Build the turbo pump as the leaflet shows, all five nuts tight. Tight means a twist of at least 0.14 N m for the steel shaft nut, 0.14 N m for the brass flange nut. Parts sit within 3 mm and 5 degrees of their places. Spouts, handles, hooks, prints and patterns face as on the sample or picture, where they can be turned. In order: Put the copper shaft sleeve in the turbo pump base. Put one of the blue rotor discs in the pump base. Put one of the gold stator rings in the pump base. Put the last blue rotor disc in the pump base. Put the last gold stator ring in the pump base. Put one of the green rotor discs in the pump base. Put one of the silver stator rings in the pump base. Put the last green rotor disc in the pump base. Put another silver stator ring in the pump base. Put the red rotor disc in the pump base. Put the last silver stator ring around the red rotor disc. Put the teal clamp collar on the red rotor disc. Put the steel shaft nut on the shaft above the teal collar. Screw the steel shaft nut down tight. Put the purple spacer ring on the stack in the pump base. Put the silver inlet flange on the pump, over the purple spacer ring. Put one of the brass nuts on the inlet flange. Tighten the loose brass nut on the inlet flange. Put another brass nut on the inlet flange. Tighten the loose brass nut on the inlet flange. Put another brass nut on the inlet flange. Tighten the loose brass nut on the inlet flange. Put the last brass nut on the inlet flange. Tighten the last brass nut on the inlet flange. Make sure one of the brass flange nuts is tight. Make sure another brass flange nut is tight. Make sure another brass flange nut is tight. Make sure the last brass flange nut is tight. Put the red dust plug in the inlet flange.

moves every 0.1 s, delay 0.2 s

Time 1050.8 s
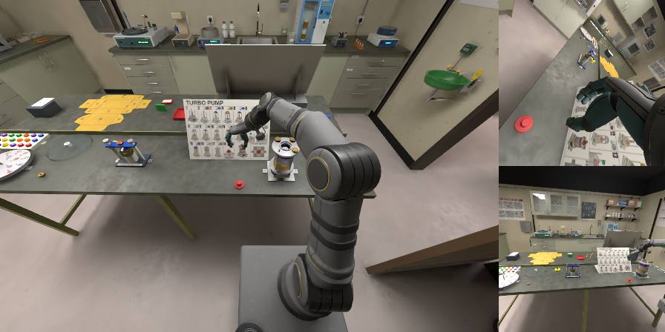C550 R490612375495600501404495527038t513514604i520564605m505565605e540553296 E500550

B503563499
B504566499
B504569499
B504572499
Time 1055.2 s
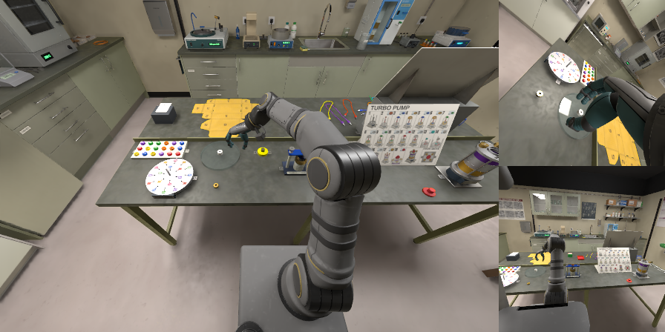C550 R490612375495600501404495527038t513514604i520564605m505565605e540553296 E500550

B504571499
B504574499
B504576499
B504577499
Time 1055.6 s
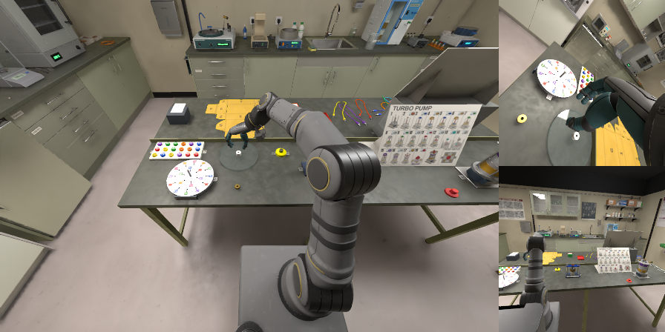C550 R490612375495600501404495527038t513514604i520564605m505565605e540553296 E500550

B504579498
B504580498
B504581499
B504580499
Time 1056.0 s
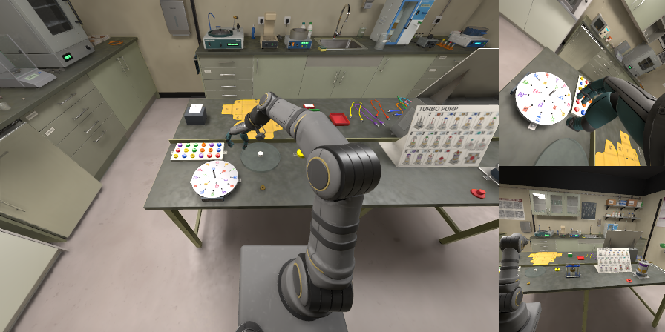C550 R490612375496600501404495527038t513514604i520564605m505565605e540553296 E500550

B504580499
B504579499
B504578499
B504576498
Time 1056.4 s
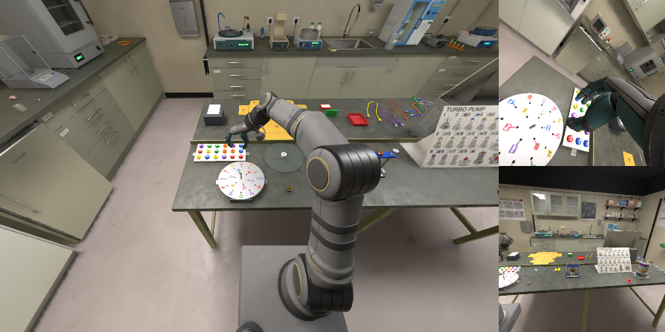C550 R490612375496600501404495527038t513514604i520564605m505565605e540553296 E500550

B504574498
B504571499
B504568499
B504565499
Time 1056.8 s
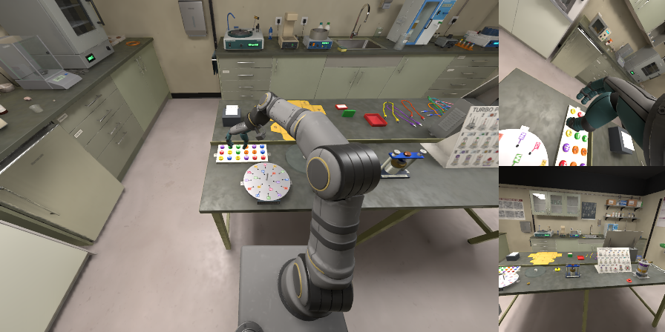C550 R490612375496600501404495527038t513514604i520564605m505565605e540553296 E500550

B503562499
B503557499
B503553499
B503548499
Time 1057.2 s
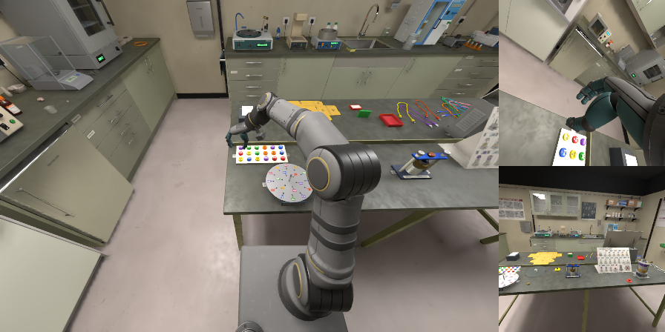C550 R490612375496600501404495527038t513514604i520564605m505565605e540553296 E500550

B502543500
B501537500
B501532500
B501527499
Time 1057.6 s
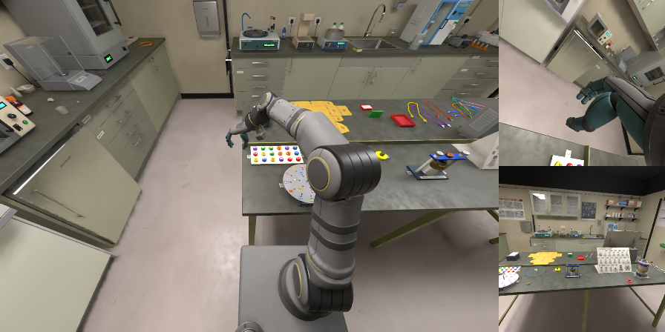C550 R491612375496600501404496527038t513514604i520564605m505565605e541553296 E500550

B502521499
B501515500
B501509500
hold
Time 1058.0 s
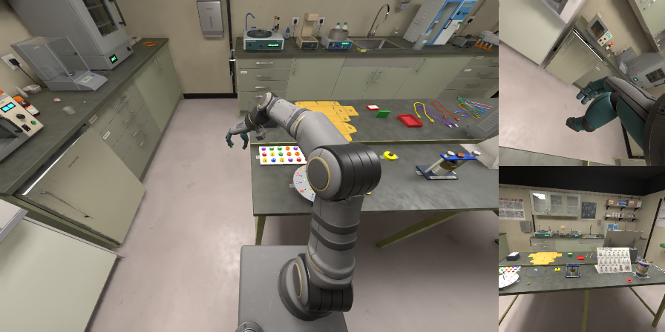C550 R491612375496600501404496527038t513514604i520564605m505565605e541553296 E500550

hold
hold
hold
hold
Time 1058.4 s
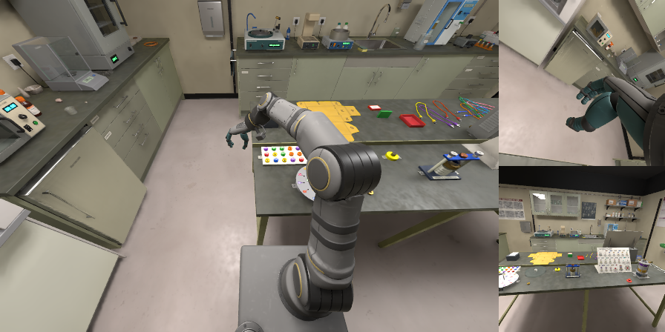C550 R491612375496600501404495527038t513514604i520564605m505565605e540553296 E500550

B500501499
B500503496
B500508489
B500514482
